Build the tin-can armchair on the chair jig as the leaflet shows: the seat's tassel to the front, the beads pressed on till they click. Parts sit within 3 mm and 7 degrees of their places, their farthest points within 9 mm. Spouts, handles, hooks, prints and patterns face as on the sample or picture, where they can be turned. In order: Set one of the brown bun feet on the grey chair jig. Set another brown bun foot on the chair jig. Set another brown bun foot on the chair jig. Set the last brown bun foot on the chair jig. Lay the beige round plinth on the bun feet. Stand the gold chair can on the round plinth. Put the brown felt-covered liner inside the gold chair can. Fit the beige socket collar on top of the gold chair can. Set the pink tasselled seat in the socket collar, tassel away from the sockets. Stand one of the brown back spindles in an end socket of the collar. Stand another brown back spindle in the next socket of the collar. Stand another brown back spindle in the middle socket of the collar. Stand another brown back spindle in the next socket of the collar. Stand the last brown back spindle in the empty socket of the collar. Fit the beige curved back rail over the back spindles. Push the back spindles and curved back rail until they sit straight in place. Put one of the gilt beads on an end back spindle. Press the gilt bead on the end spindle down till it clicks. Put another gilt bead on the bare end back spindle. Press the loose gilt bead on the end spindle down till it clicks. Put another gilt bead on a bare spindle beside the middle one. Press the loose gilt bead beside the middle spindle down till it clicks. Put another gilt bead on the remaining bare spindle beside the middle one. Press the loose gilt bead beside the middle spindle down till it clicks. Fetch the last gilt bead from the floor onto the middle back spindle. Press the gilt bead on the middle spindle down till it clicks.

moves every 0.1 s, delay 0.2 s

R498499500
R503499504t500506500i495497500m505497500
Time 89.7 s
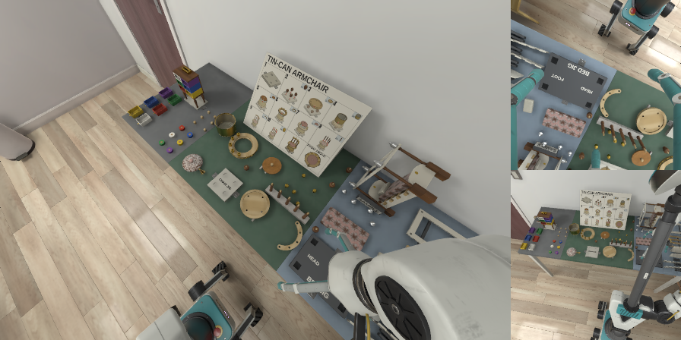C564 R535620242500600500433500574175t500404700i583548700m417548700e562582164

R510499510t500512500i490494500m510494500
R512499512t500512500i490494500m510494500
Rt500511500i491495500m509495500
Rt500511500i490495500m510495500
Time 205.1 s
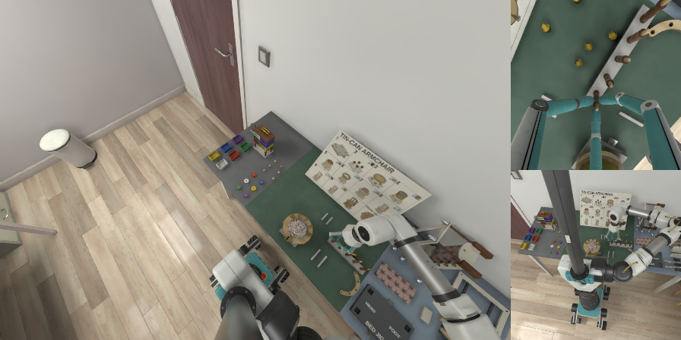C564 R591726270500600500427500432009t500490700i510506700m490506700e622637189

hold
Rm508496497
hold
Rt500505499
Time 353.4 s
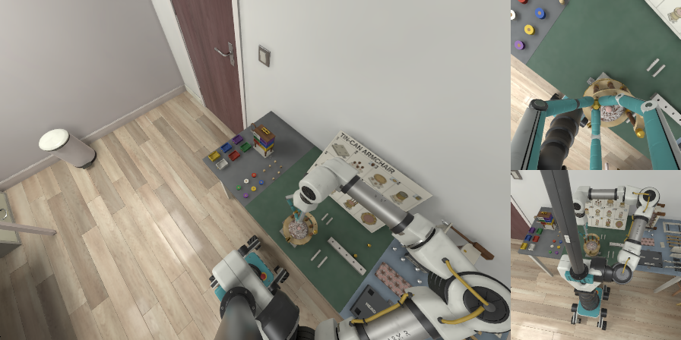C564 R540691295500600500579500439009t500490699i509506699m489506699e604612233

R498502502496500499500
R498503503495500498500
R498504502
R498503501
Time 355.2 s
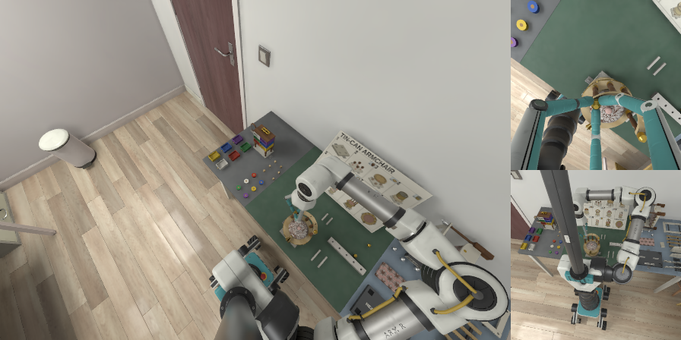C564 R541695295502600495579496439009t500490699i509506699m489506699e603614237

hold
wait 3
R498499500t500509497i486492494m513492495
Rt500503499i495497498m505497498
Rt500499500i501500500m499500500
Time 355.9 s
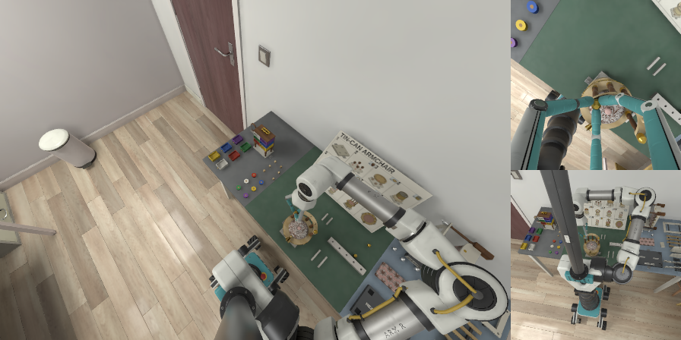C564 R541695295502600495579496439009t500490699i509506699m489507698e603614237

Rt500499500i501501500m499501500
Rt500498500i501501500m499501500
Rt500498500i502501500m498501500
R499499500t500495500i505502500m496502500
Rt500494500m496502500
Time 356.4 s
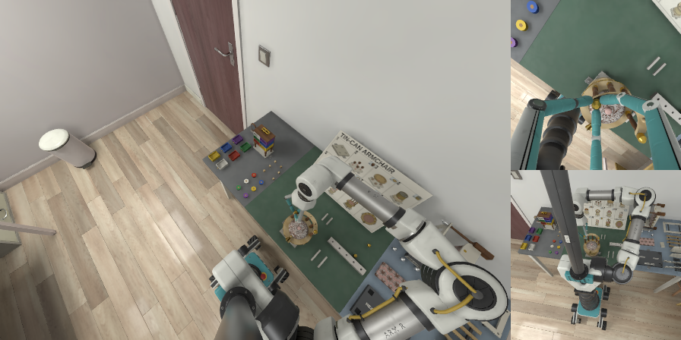C564 R541695295502600495579496439014t500488699i512507699m487508699e603614237

Rm498501500
Ri501501500
hold
hold
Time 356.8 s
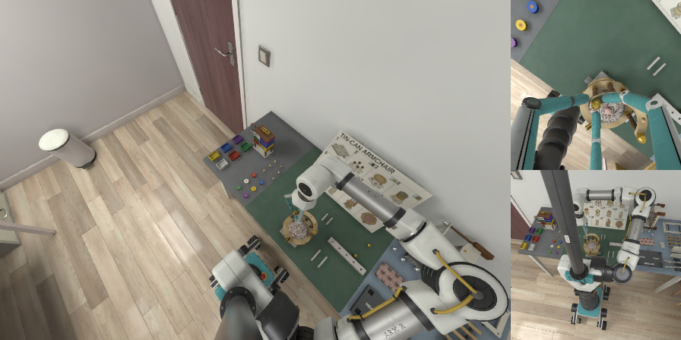C564 R541695295502600495579496439025t500481699i516509699m484510699e603614237

R499495500501500501500
R499491499502500501500
R499488499504500501500
R498488499504500501500t500499501m499500501
R498491499
hold
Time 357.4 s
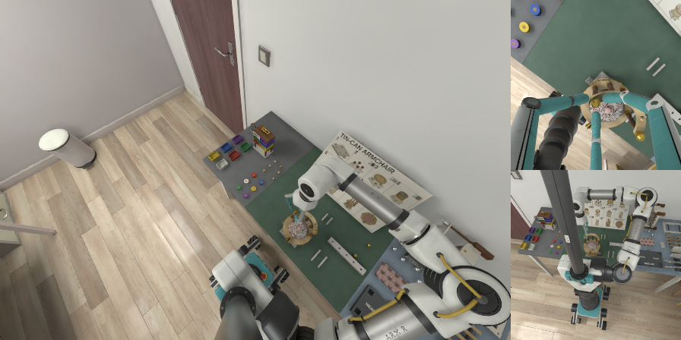C564 R541693295500600498579498439025t500481699i516510699m484510699e603613235

R499498500
Rt500503500i498499500m503498500
Rt500506500i496498500m505497500
Rm505497500
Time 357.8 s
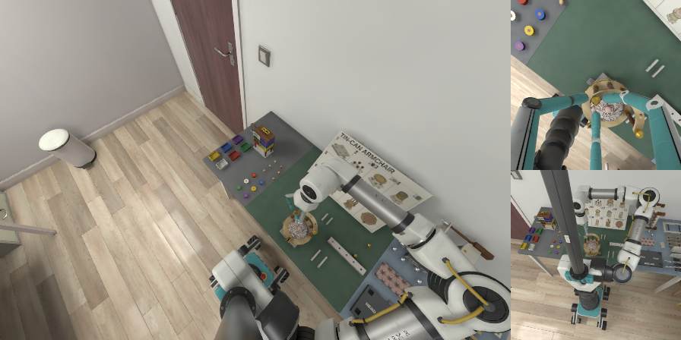C564 R541691295500600500579500439026t500480700i516510699m483510700e604613233

Rt500506500i496498500m505497500
Rt500506500i496498500m505497500
Rt500506500i496498500m505497500
Rt500506500i496497500m505497500
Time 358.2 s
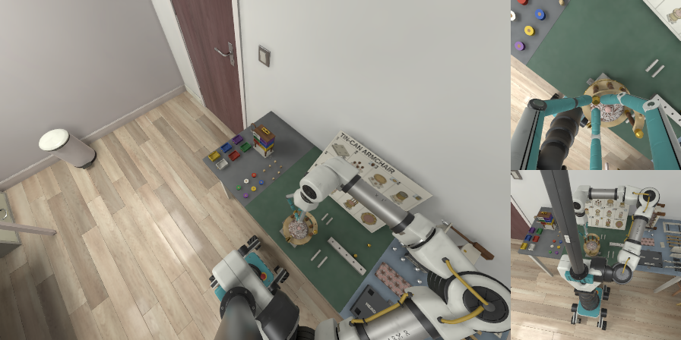C564 R541691295500600500579500439013t500488700i512507699m489507700e604613233

Rt500506500i496497501m505497500
Rt500505500i496497501m505497500
Ri496497500
Rt500505498i495497498m505496498
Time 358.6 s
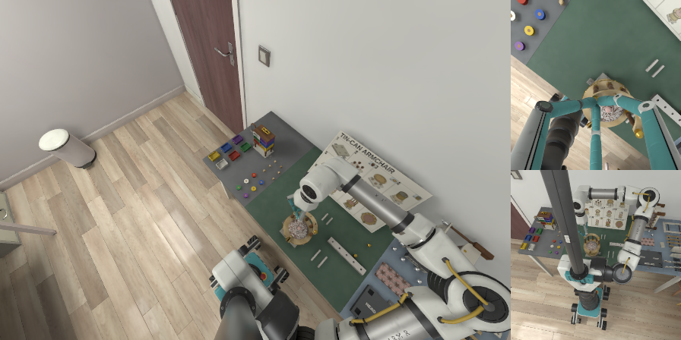C564 R541691295500600500579500439001t500495700i507504700m494504700e604613233

Rt500506498i494496497m507495497
Ri494496497
Rt500507497i493496497m508495496
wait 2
R498501500t500506498
R497503500
R498505499
R499505498m507495497
R500506498t500505498
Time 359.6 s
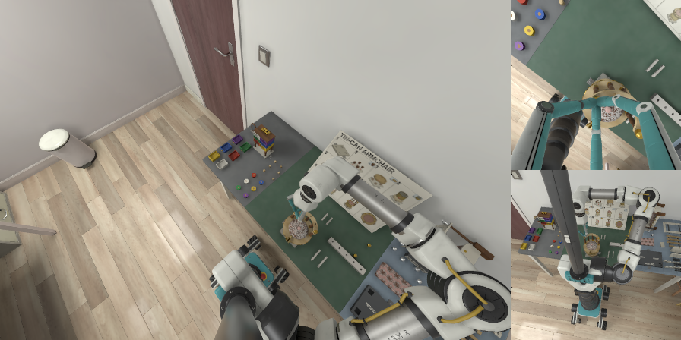C564 R541691295500600500579500439000t500496700i505504700m495504700e604613234

R500507498t500510496i488493495m513492495
R500508498t500510497
R500508498t500509498i490493496m511492496
hold
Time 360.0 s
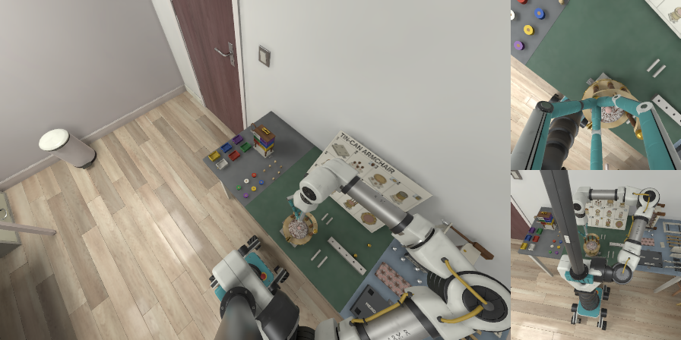C564 R541692295500600500579501439000t500496699i505504700m495504700e605614233

R500508499
Rm511492495
hold
hold
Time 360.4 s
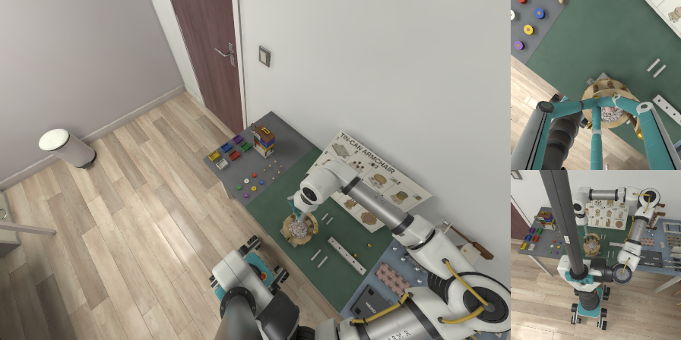C564 R541692295499600501579501439000t500497699i505504700m495504700e605614233

hold
hold
hold
hold
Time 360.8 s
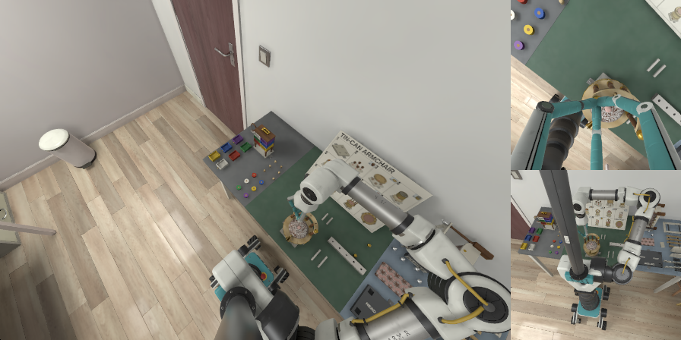C564 R541692295499600501579501439000t500497699i506504700m496504700e605614233

hold
hold
hold
hold
hold
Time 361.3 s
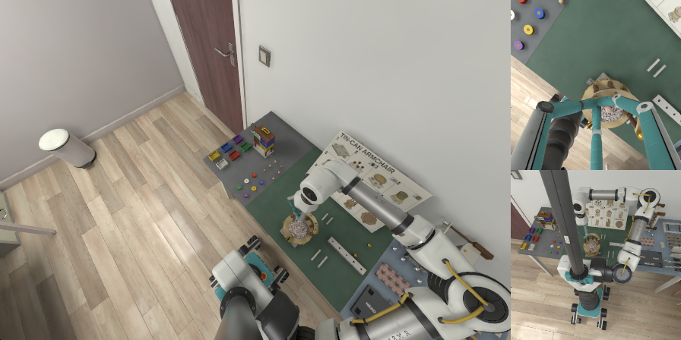C564 R541692295500600501579501439000t500497699i506504700m496504700e605614233

R500509499
R500510499
hold
hold
R500510499
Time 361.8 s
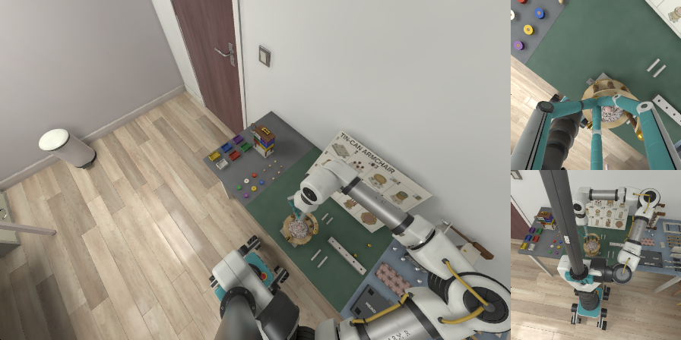C564 R541692295500600501579501439000t500497699i506504700m496504700e606614233

hold
hold
hold
hold
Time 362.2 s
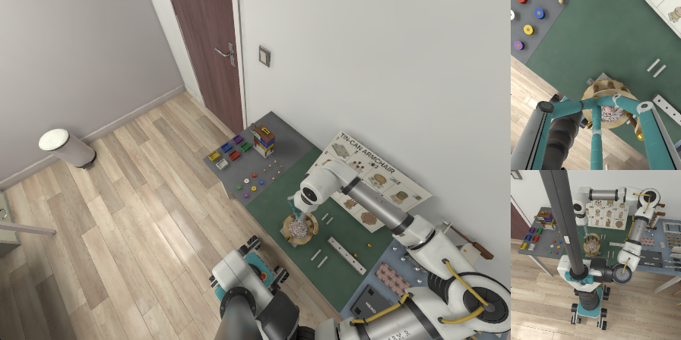C564 R541692295499600501579501439000t500497699i507504700m496504700e606614233

hold
hold
hold
hold
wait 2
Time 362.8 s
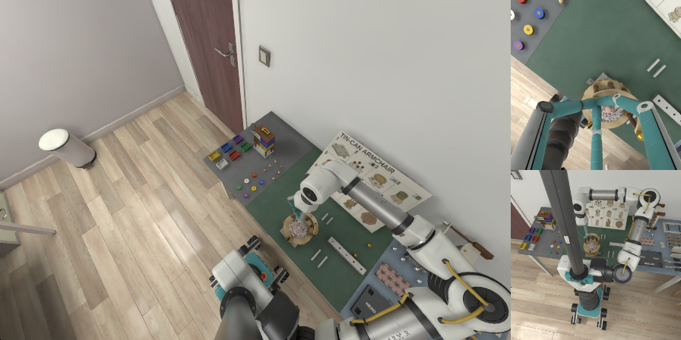C564 R541692295500600501579501439000t500497699i507504700m496504700e606614233

hold
hold
hold
hold
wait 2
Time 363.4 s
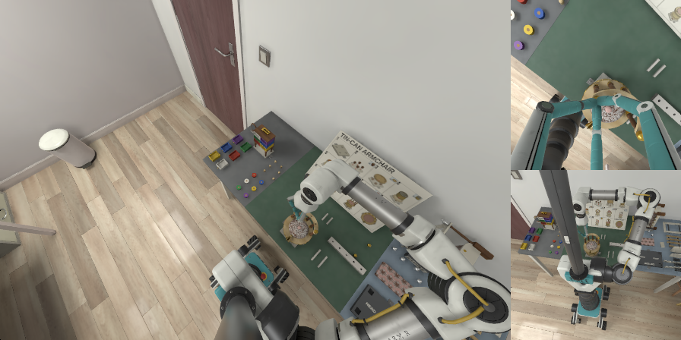C564 R541692295500600501579501439000t500497699i507504700m496504700e606614233

hold
hold
hold
hold
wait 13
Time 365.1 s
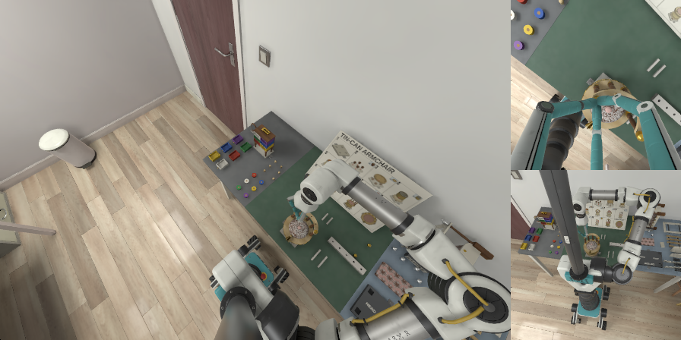C564 R541692295500600501579501439000t500497699i507504700m496505700e606614233

hold
hold
hold
hold
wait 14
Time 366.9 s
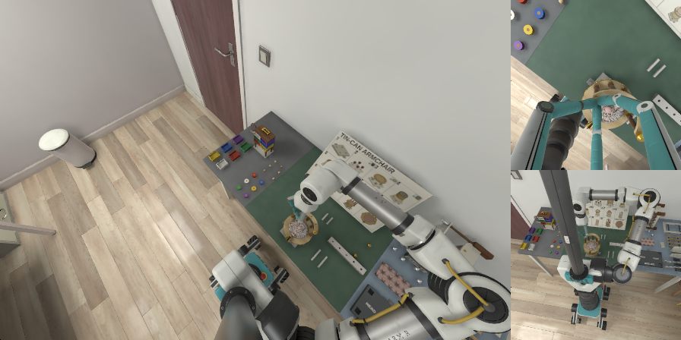C564 R541692295500600501579501439000t500497699i507503700m496505700e606614233

R500511499
R500511498
R501511498
R501512498
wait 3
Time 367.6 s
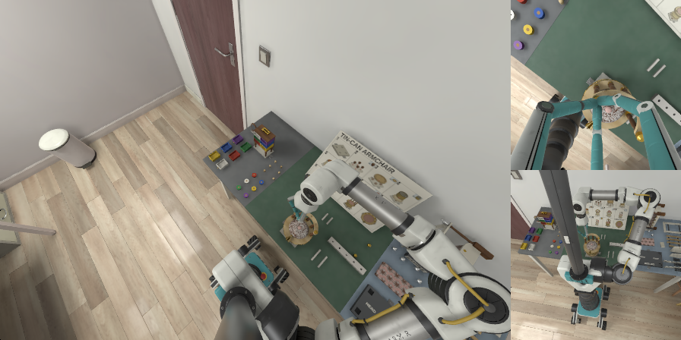C564 R542692295500600501579501439000t500497699i507504700m496505700e606614233

hold
hold
hold
hold
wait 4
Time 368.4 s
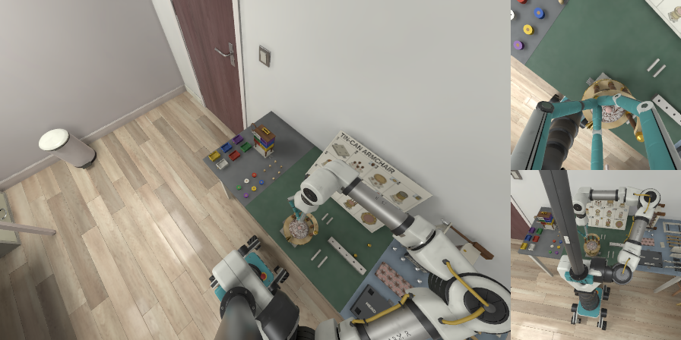C564 R542692295500600501579501439000t500497699i507504700m496505700e606614233

R500510499e501501500
R500508499
R499506500
R498503501
R497499502t500502499i494497497m505494497
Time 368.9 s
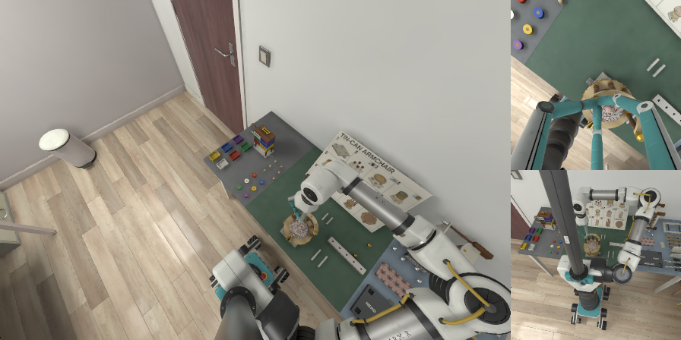C564 R542693295500600501579501439000t500497699i507504700m496505700e606614233

R497494502t500491500i503502499m495500499
R497491502t500484500i509506499m488504499
R497488501t500485501i510506500m488505500
R498489500
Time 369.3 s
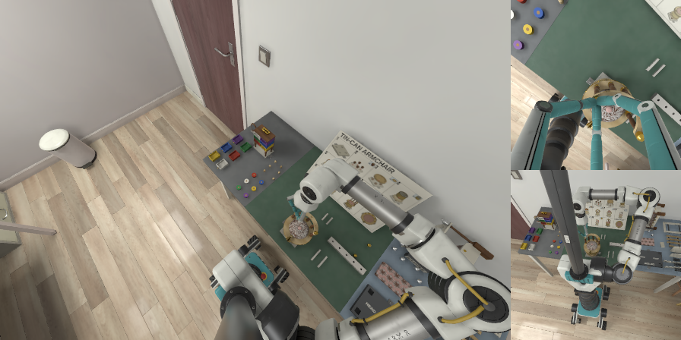C564 R541692295500600500579500439002t500493699i508504699m494504699e604613233

R498492500t500498500
R498495500
hold
hold
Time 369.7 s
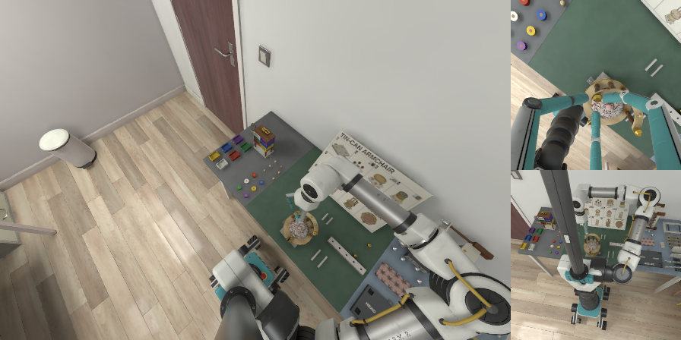C564 R541688295500600500579500439025t500481700i517509700m484509700e604612233

hold
R503494499
R510490497
R526491492
R541498487
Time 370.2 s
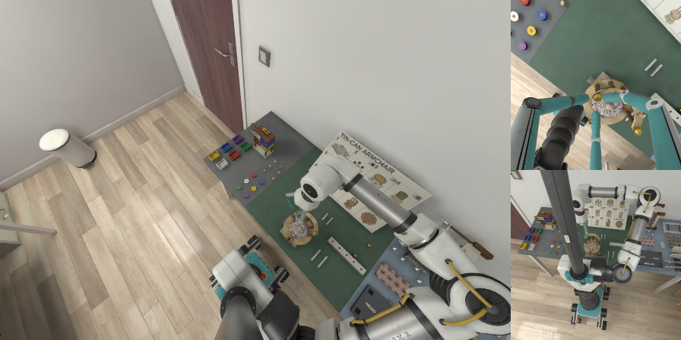C564 R541688295500600500579500439025t500481699i517509700m484509700e604611233

R552507483e526516456
R556514482
R556519482
R555522483
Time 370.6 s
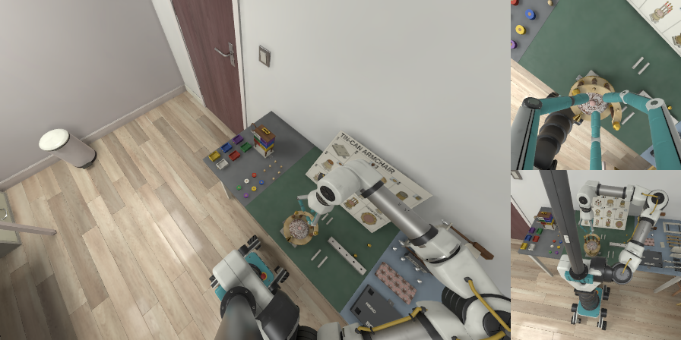C564 R554686291499600500579501439025t500481699i517509700m484509700e610614222

R555524483
R555525483e515522458
R555525483
R555525482
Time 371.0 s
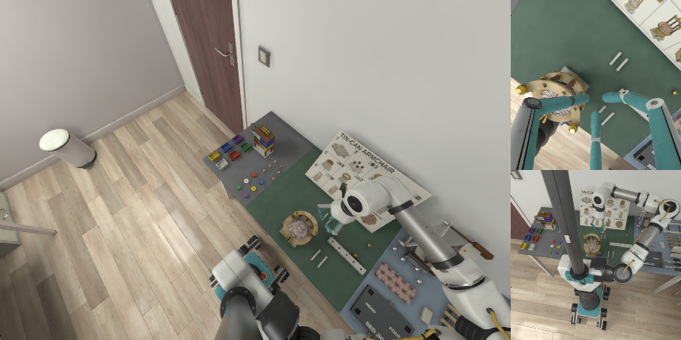C564 R573694285499600500579501439025t500481699i517509700m484509700e617622208

R555526483
R555527483
R553526483
R552527483
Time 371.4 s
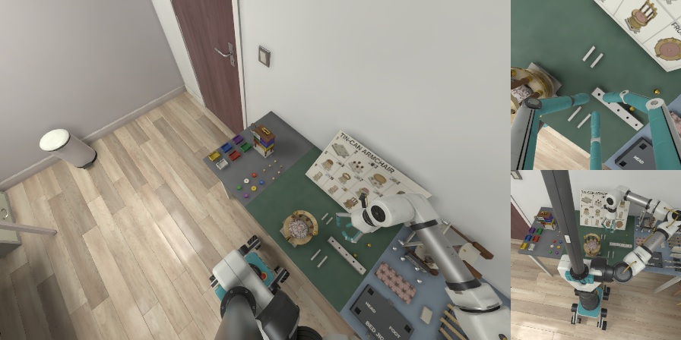C564 R593703279499600500579501439025t500481699i517509700m484509700e621630195

R551528484e502517476
R550529484
R548530485
R546531486
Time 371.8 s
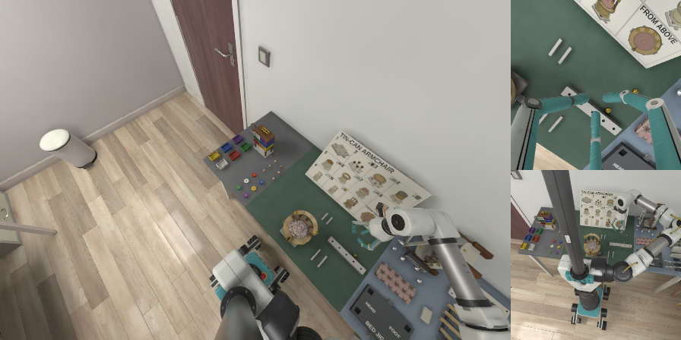C564 R614714273499600500579501439025t500481699i517509700m484509700e622638183

R541533487
R534533489
R522527492
R512520496
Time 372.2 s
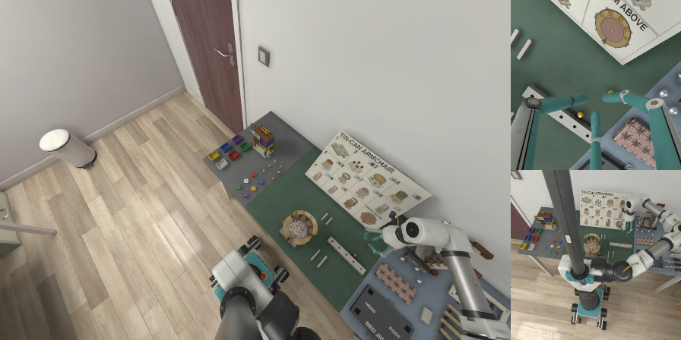C564 R630726268499600500579501439025t500481699i517509700m484509700e622644179

R504511499
hold
hold
hold
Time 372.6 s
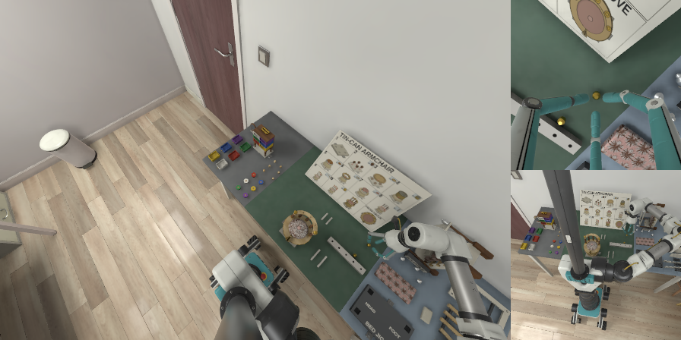C564 R635733266499600500579500439025t500481699i517509700m484509700e622647179

R498503500
R498509500
R498515500e500503500
R498517500e501505502
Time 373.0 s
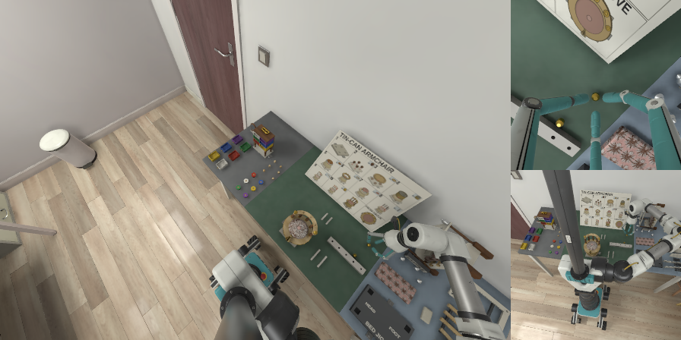C564 R635734266500600500579500439025t500481699i517509700m484509700e622647179

R499515500
R499512500
R499506500
R498502500
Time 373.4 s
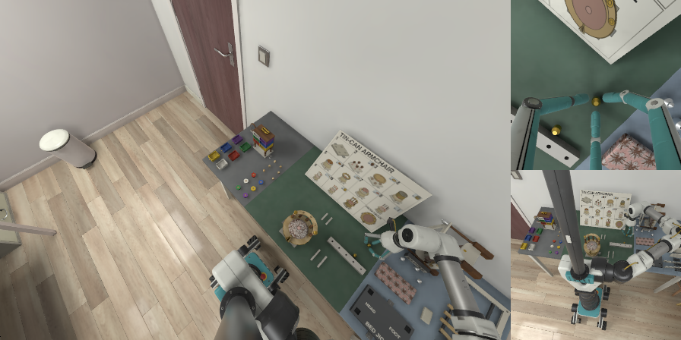C564 R635740266500600500579500439025t500481699i517509700m484509700e622648180

hold
Rt500503500i497499500m503498500
Rt500505500i495498500m505497500
hold
Rt500505500i496497500m505497500
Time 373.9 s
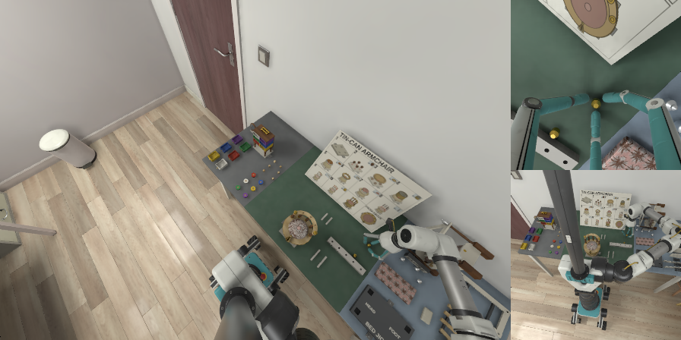C564 R635741266500600500579500439024t500482699i516509700m484509700e622649180

Rt500501499i498499499m502499499
Rt500506498i492495497m508496497
Rt500511496i486492494m514492494
Rt500515495i481489492m519489492
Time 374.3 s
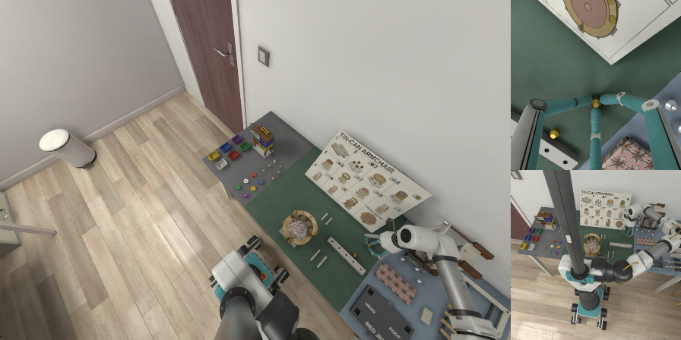C564 R635741266500600500579500439013t500487699i512507700m489506700e622649180

hold
hold
R499492500
R497484501500501500500
R486473503501505500500
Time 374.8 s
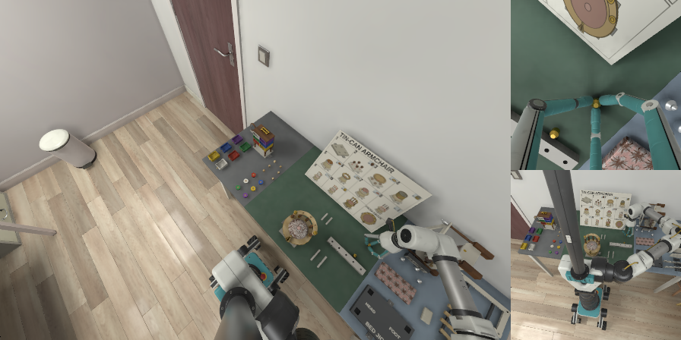C564 R635741266500600500579500439010t500489698i510506699m491505699e622649180

R474466506500509500500
R462462508500513500500
R455462510500515500500
R451464511500516500500e498481507
